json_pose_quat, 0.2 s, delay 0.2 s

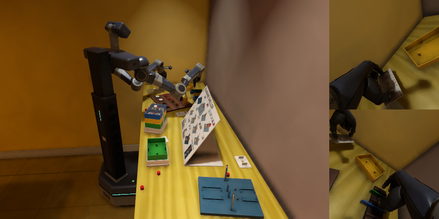R 640 -284 93, 7 9 -99, 75 65 11, 18, tips 15 23 125, 16 68 126, 6 44 74, -10 40 66, -21 39 60. L 573 23 70, 0 0 -100, -90 -44 0, 34, tips 15 -13 124, 15 -78 125, 6 -45 62, -10 -43 56, -22 -42 51. Base. Camera -895 -1320 795, 65 60 -46, 67 -74 -2
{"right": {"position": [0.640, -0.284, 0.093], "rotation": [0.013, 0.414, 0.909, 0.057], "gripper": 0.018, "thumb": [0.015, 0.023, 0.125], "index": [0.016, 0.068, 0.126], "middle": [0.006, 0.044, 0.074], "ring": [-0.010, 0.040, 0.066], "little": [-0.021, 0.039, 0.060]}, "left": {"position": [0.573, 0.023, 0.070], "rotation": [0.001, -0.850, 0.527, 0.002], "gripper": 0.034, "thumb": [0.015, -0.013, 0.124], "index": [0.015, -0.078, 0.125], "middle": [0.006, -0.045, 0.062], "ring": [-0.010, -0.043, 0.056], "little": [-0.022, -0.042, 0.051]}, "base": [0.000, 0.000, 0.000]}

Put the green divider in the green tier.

{"right": {"position": [0.662, -0.292, 0.086], "rotation": [0.016, 0.413, 0.909, 0.045], "gripper": 0.007, "thumb": [0.015, 0.031, 0.124], "index": [0.016, 0.061, 0.125]}, "left": {"position": [0.570, 0.042, 0.086], "rotation": [0.000, -0.763, 0.647, 0.002], "gripper": 0.018, "thumb": [0.016, -0.026, 0.123], "index": [0.016, -0.066, 0.124], "middle": [0.006, -0.045, 0.063], "little": [-0.021, -0.042, 0.051]}}
